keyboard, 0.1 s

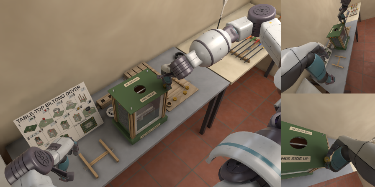R 136 943 891, 1 100 1, -18 0 98, 8, tips 17 38 153, 26 77 155, 9 55 87. L -252 802 372, 0 100 0, -8 0 -100, 77, tips 21 -9 154, 30 -106 155, 6 -107 154. Base. Camera 1241, 0 75 66, 100 0 0

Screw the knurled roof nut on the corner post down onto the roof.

R> thumb -2 -7 1 index 0 7 1
